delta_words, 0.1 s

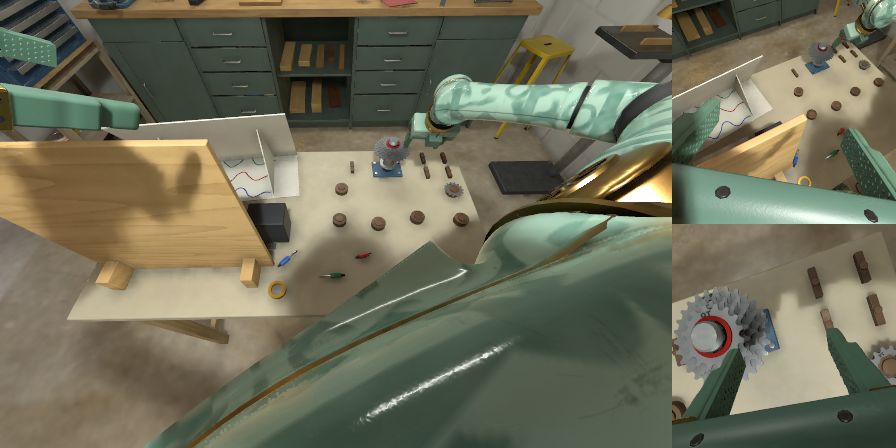R 248 474 572, 3 89 45, 100 0 -7, 74. L -227 114 218, 38 61 69, 80 15 -58, 110. Base. Camera 620, 0 85 53, 100 0 0

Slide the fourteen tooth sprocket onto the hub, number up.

R right 42 down 26 near 20 tipnear 3 L left 1 B500500500
